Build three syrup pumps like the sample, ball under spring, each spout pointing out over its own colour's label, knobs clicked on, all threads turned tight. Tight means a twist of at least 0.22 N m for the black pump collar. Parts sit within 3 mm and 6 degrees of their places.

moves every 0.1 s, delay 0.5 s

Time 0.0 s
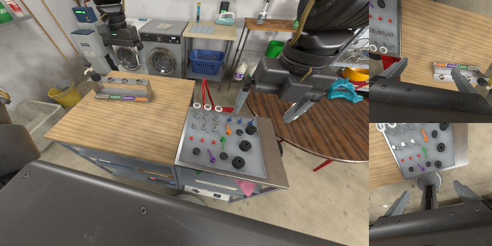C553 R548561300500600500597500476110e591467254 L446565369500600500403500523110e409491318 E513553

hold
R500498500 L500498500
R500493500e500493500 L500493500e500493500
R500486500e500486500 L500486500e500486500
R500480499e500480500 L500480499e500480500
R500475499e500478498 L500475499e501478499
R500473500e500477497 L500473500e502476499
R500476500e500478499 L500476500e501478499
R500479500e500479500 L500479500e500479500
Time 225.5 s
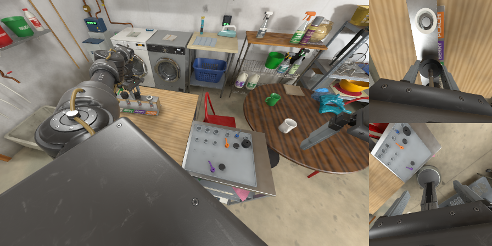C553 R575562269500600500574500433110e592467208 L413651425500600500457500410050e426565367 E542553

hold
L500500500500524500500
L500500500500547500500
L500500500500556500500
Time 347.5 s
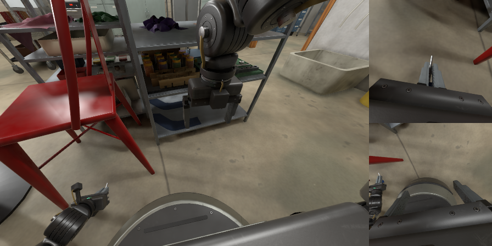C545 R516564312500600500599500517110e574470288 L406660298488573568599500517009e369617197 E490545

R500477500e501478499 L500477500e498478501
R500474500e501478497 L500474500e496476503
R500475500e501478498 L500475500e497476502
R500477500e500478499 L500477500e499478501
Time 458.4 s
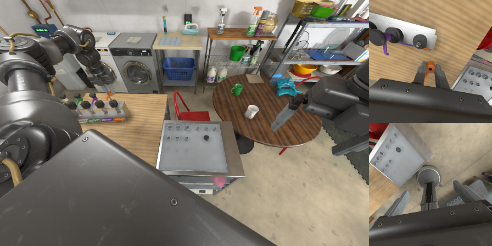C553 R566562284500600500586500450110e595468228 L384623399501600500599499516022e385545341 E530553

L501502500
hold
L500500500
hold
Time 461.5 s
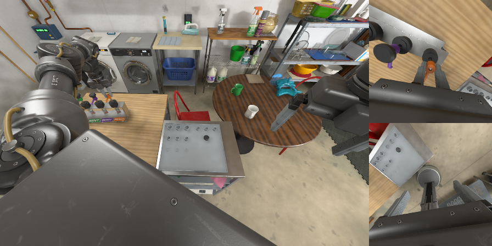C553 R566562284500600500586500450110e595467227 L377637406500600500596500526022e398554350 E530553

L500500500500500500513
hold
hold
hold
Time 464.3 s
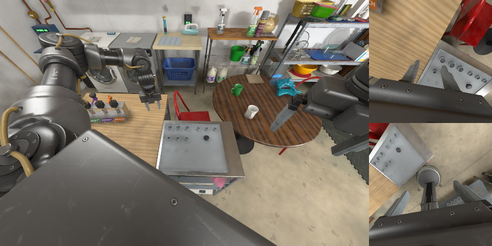C553 R566562284500600500586500450110e595468228 L460641378500600501598500522053e410547355 E530553

L563516479500502500500e562512503
L563518479e562514498
Re500501500 L560520480500501500500e561517494
L557522482500501499500e556518490
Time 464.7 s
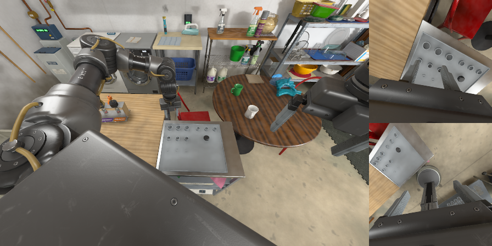C553 R566562284500600500586500450110e595468228 L487647369500600500598500520053e433552362 E530553

L550525483e551520488
L544525485501501499500
L534527488
L526528492
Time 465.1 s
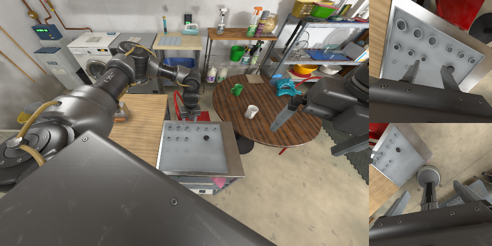C553 R566563284500600500586500450110e595468228 L513654361499600500598501519053e459558361 E530553

L515527496500501500500
L506524498
L502516499
L500508500
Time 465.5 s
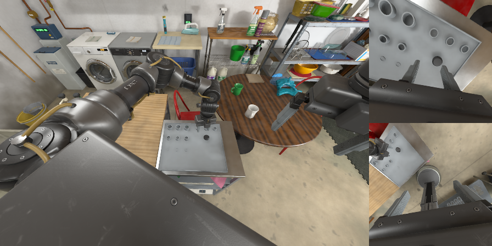C553 R566561284500600500586500450110e594467227 L532664354500600500598500517053e479565355 E530553

L500503500
hold
hold
hold
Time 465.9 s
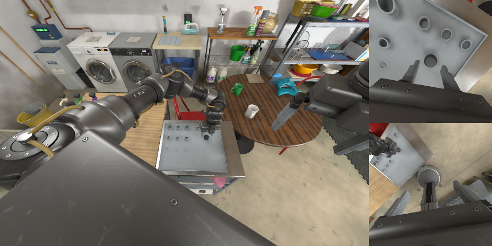C553 R566561284500600500586500450110e594467227 L536674353499600500599501516053e485572351 E530553

L500507501
L499515502
L499517501
L500514500
L500507500
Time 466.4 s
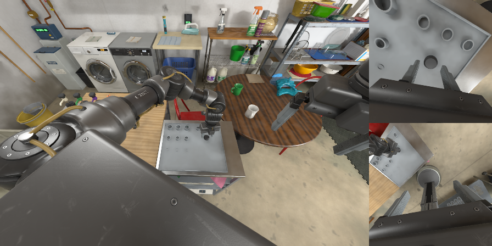C553 R566561284500600500586500450110e595467227 L537675353500600500599500516053e485573351 E530553

L500503500
L500500500
L500500499500500500473
hold
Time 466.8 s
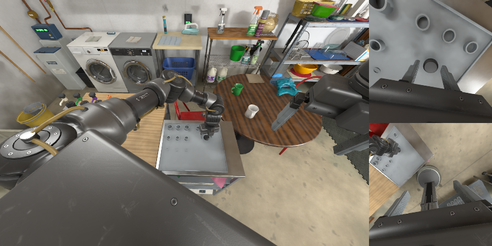C553 R566561284500600500586500450110e595467227 L536680353500600500599500516053e486577349 E530553

hold
hold
hold
hold
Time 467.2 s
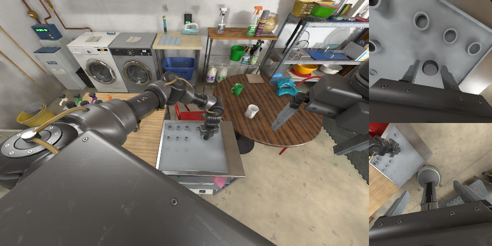C553 R566561284500600500586500450110e595467227 L537681353500600500599500516053e486578349 E530553

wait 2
L498491501
L494481503
L485474507
L473472511
L459471518
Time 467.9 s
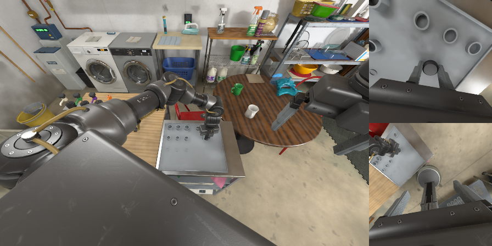C553 R566561284500600500586500450110e595467227 L537681353500600500599500516036e486578349 E530553

L450471523499501500500
L444473525499502500500
L441476525
L439478524500501500500
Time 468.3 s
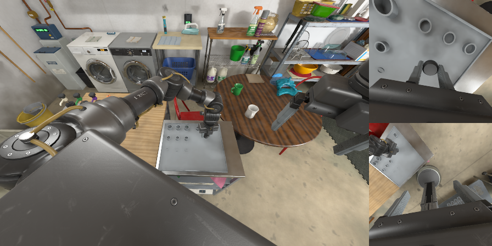C553 R566561284500600500586500450110e594467227 L532673355500600501599500516036e478571355 E530553

L439480524
L439481523500501501500e445482498
L439481522e447481494
L439481522500501500500e448482492
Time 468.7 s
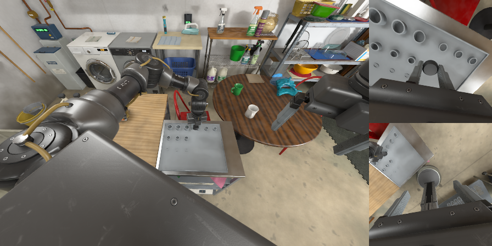C553 R566561284500600500586500450110e595467227 L511662365500600500599500515036e455562361 E530553

L438482520500502500500
L437481519
L437481518
L437481517500501501500
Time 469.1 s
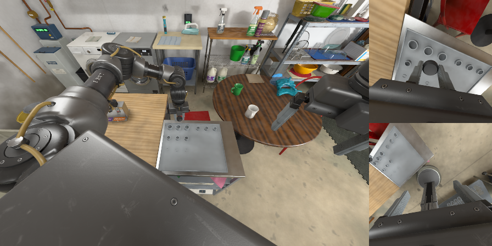C553 R566562284500600500586500450110e595467228 L485654375500600500599500513036e431555361 E530553

L437481517
L437481515500501500500
L436481514500501500500e468492480
L437481513e474493482
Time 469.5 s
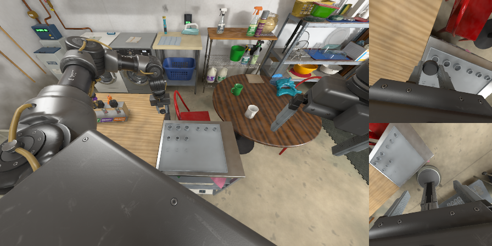C553 R566562284500600500586500450110e595468228 L459646384501600500599499512036e409550355 E530553

L436481512500501501500e477494483
L436482511e481497485
L436481511500501501500e487496489
L438482510500502501500
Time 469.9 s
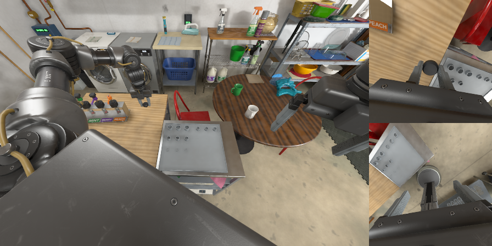C553 R566562284500600500586500450110e595467228 L432638390501600500599499510036e393547346 E530553

L442483509
L450488507
L461493506
L476502505
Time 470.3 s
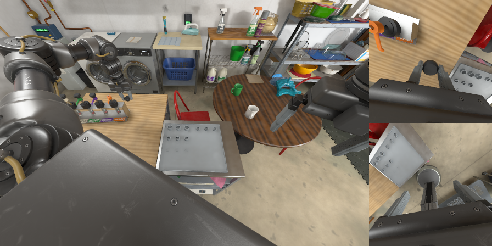C553 R566562284500600500586500450110e595468228 L405630396501600500600499509036e385545340 E530553

L487508503
L495509501
L499506501
hold
